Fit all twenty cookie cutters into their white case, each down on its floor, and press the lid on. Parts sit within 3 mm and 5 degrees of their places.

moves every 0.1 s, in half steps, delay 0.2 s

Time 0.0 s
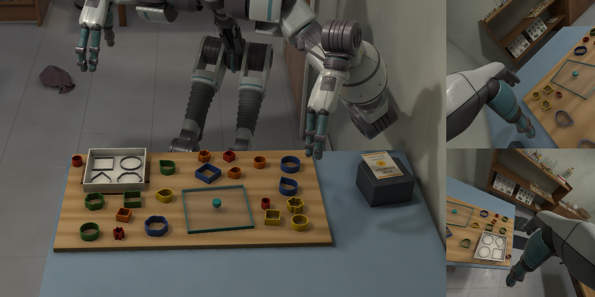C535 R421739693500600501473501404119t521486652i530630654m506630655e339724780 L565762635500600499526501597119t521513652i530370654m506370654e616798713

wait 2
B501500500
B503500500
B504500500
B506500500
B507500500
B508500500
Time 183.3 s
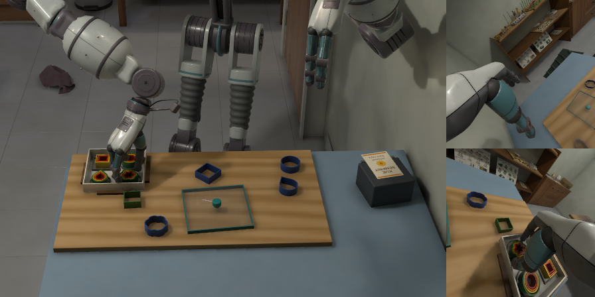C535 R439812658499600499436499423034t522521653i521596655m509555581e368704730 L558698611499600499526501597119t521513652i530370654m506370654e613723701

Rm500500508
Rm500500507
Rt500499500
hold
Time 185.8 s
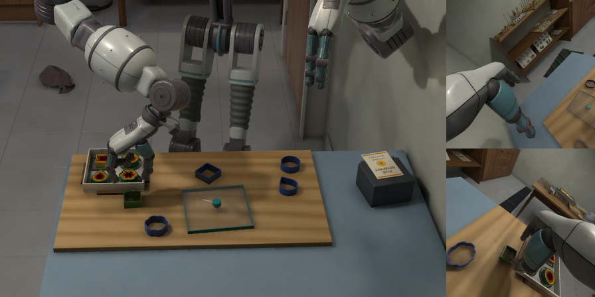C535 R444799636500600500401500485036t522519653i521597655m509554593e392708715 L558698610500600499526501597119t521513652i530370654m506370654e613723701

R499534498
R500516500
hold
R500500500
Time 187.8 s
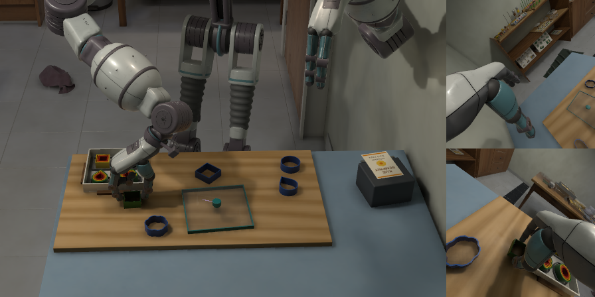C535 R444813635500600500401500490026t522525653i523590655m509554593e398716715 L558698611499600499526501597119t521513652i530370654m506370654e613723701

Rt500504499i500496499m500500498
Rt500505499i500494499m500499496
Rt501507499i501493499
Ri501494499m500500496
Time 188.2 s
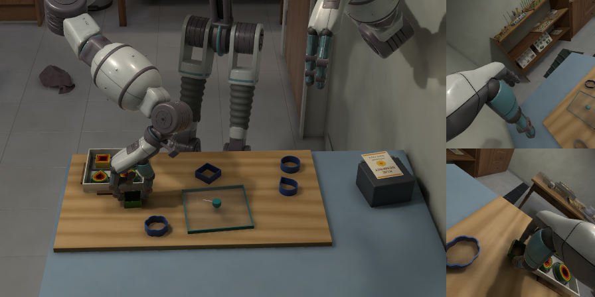C535 R444813635500600500401500490025t521526653i522588655m509554591e398716715 L558698611499600499526501597119t521513652i530370654m506370654e613723701

Rm500500496
Rm500500496
Rm500500496
hold
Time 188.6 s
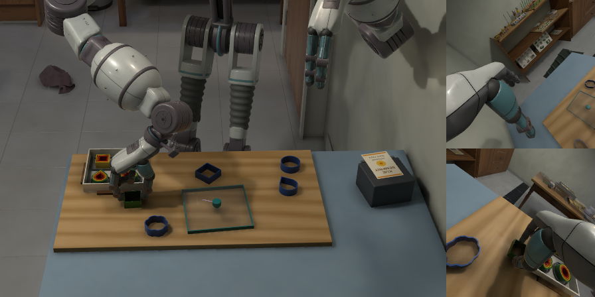C535 R444813635500600500401500490024t521526653i522587655m509554586e398716715 L558698611499600499526501597119t521513652i530370654m506370654e613723701

R502490499m500501497
R502472499
R499456503
R494452508
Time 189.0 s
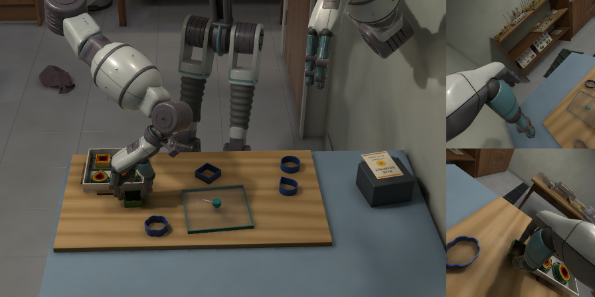C535 R444812635500600500401500490025t521526653i522587655m509554582e398716714 L558698610499600499526501597119t521513652i530370654m506370654e613723701

R486454522
R477456537500502500500
R463464555
R453482573502504499500
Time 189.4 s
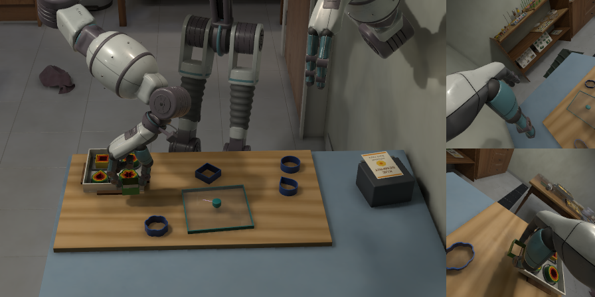C535 R442802638500600500401500490025t521526653i522587655m509555581e393711715 L558698611499600499526501597119t521513652i530370654m506370654e613723701

R447498586502504499500
R445502588502504499500
R445502588502504499500
R445502586502506499500
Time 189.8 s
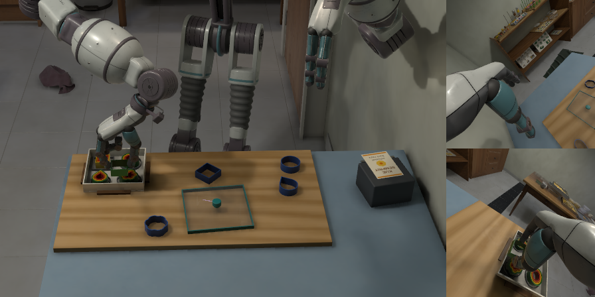C535 R433799653500600499400500492025t521526653i522587655m509555581e379707723 L558698611499600499526501597119t521513652i530370654m506370654e613723701

R451502580e444472540
R459502567e457466529
R472506548503502501500e472480522
R481522532
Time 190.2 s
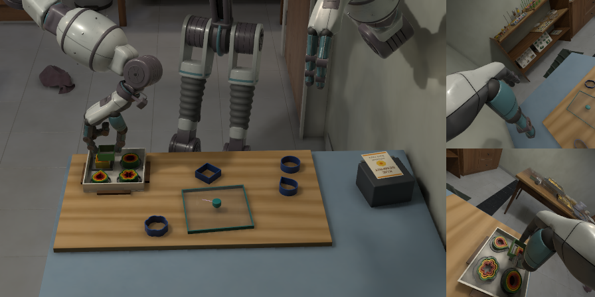C535 R422799670501600499400500495025t521526653i522587655m509555581e365705733 L558698611499600499526501597119t521513652i530370654m506370654e613723701

R489530516502502499500
R494534506502502499500
R498526501
hold
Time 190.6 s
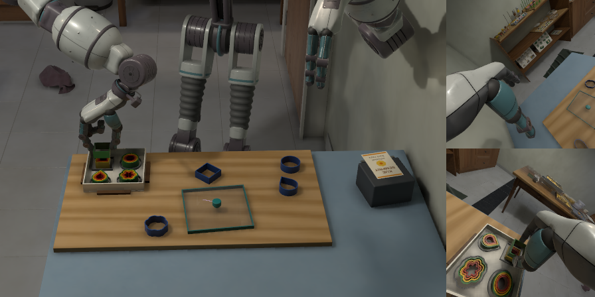C535 R419803676501600500400501496025t521526653i522587655m509555581e361704737 L558698611499600499526501597119t521513652i530370654m506370654e613723701

hold
hold
hold
hold
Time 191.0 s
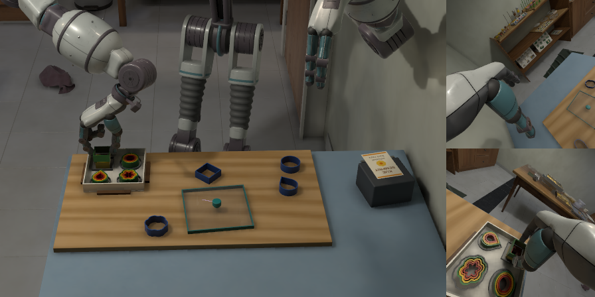C535 R419805676500600500400500496025t521526653i522587655m509555581e361706737 L558698611499600499526501597119t521513652i530370654m506370654e613723701

R500502500500498500500
R500502500498498501500
R501504502498498501500
R501504502
R500506500
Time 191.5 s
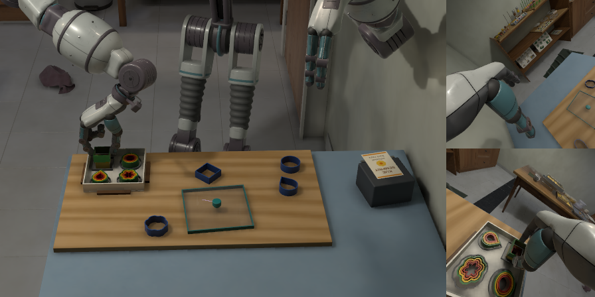C535 R419806676500600500400500495025t521526653i522587655m509555581e361706737 L558698610499600499526501597119t521513652i530370654m506370654e613723701

R499508498
R500510500
R500510500
R500510500500502500500
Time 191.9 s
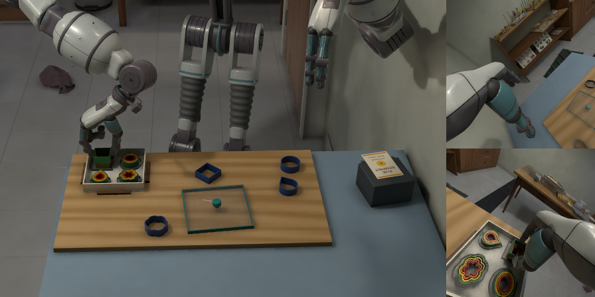C535 R419807676500600500400500495025t521526653i522587655m509555581e361706737 L558698611499600499526501597119t521513652i530370654m506370654e613723701

R499510498
hold
R500502500
hold
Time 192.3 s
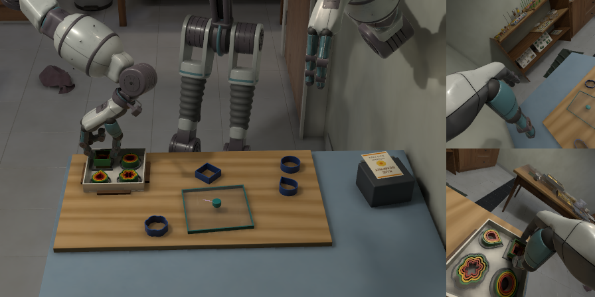C535 R419809676500600500400500496025t521526653i522587655m509555581e362708737 L558698611499600499526501597119t521513652i530370654m506370654e613723701

hold
Rt500505499i500496499
Rt500502500i500499500
Rt500499500i500501500
hold
Rt500499500
Rt500499500i500501500
Rt500497500i500503500
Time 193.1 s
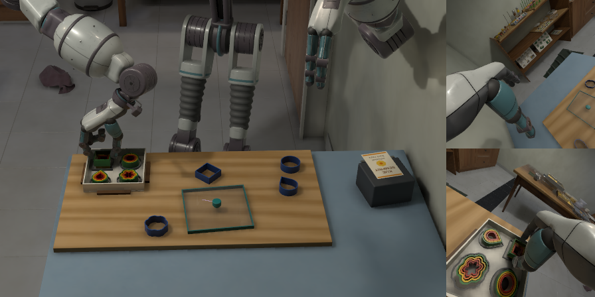C535 R419809676500600500400500496027t521525653i522589655m509555581e362708737 L558698611499600499526501597119t521513652i530370654m506370654e613723701

hold
Rt500499500m500500502
Ri499503500
hold
hold
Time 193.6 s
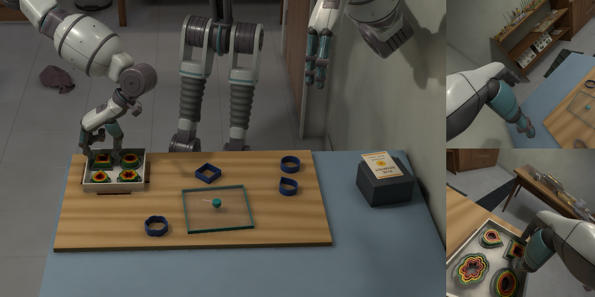C535 R419809676500600500400500496030t521522653i522591655m509555582e362708737 L558698611499600499526501597119t521513652i530370654m506370654e613723701

R498482501t500498500i499506500m500500502
R500462500t500494500i499511500m500499505
R506452498500498500500t501492500i500511500m500500507
R517456501500496500500t500493500i500506500m500500506
R538470500500488500500t500496500i500501500m500500504
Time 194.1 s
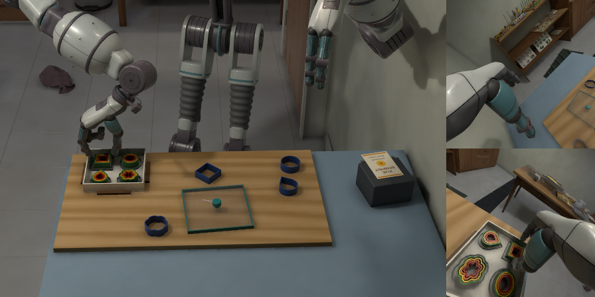C535 R419805676500600499400500496035t521520653i521597655m509554585e361706737 L558698610499600499526501597119t521513652i530370654m506370654e613723701

R559486501500480500500i500499500
R585498501502472499500m500500501
R603498499500468500500m500500501
R611498498500464500500
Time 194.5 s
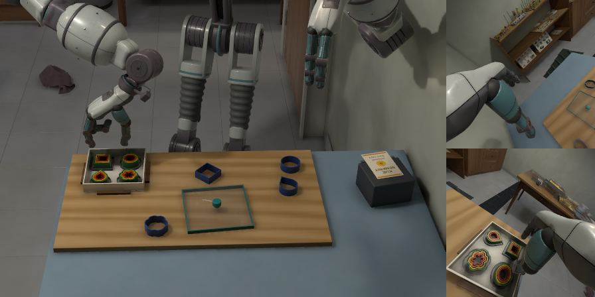C535 R426799676500600499401500488044t521514653i521603655m509554592e363703734 L558698611500600499526501597119t521513652i530370654m506370654e613723701

R612500500500464500500
R610500501500464500500
R612500500500464500500
R611500498500462500500
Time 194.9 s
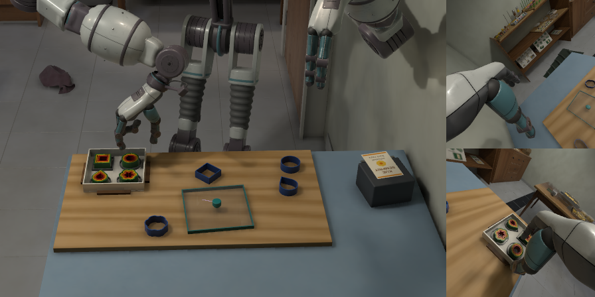C535 R448799676500600500407500464044t521513653i521602655m509554593e375704725 L558698611500600499526501597119t521513652i530370654m506370654e613723701

R612500500500462500500
R610500501499464498500
R610500501499464498500
R610500501500464500500
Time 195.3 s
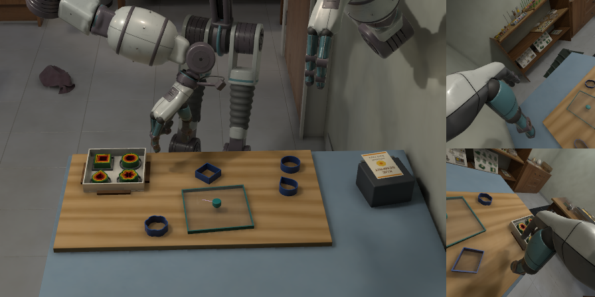C535 R471799676499600500420499441044t521513653i521602655m509554593e389704715 L558698611500600499526501597119t521513652i530370654m506370654e613723701

R612500500500464500500
R612500500499464498500
R612498500499464498500
R609498499499464498500
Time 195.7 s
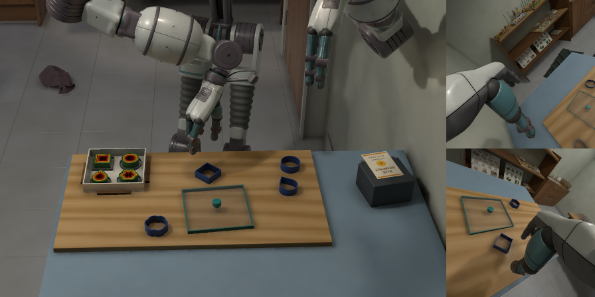C535 R494799676499600500437500422044t521513653i521602655m509554593e405703708 L558698611500600499526501597119t521513652i530370654m506370654e613723701

R610500501499462498500
R609500499499462498500e564518491
R611498498500464500500e550558504
R609500499499464498500e541590516
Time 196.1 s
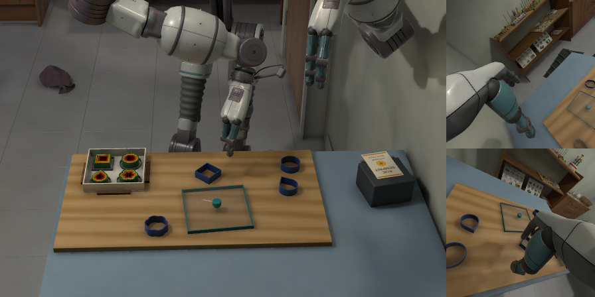C535 R517799676499600500460500408044t521513653i521602655m509554593e421702703 L558698611500600499526501597119t521513652i530370654m506370654e613723701

R608500500499464498500e541600522
R590500499499470498500e536592526
R571502499499476498500e530582528
R547518497499484498500e518574530
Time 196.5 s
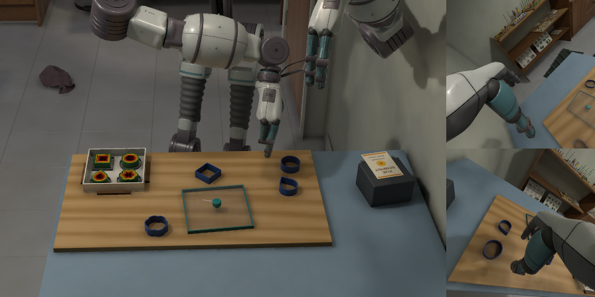C535 R540799676499600501485500401044t521513653i521602655m509554593e432717705 L558698611500600499526501597119t521513652i530370654m506370654e613723701

R531536498499490498500e513574532
R514546497e503572535
R504544499497498499500e499566534
R497528499e496542525
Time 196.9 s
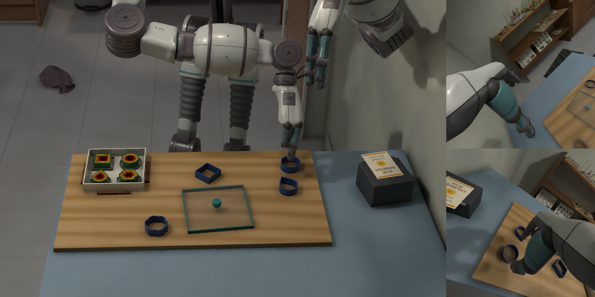C535 R552802676499600501499501400044t521513653i521602655m509554593e438732711 L558698611499600499526501597119t521513652i530370654m506370654e613723701

hold
hold
hold
R500502500
